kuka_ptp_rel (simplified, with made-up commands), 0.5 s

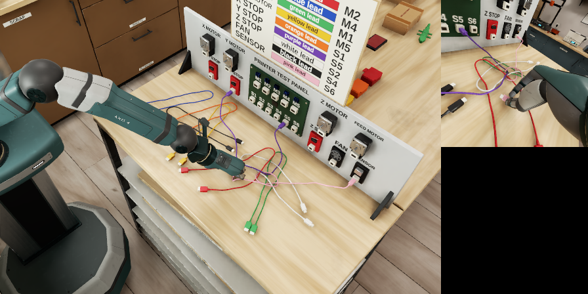R joints -45 49 80 10 31, 552 527 23, -11 32 -94, 94 35 0, 0, tips 15 36 124, 16 56 125, 6 43 74. Torso joints 610. Base. Camera 1023 33 1009, -45 42 -78, 69 73 -1

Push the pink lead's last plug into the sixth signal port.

PTP_REL {A1 0.00, A2 0.72, A3 -0.13, A4 -0.56, A5 0.00}
GRIP(0.2)
SET_thumb({thumb_x -0.3, thumb_y -1.1, thumb_z 0.0})
SET_index({index_x -0.3, index_y 1.4, index_z 0.1})
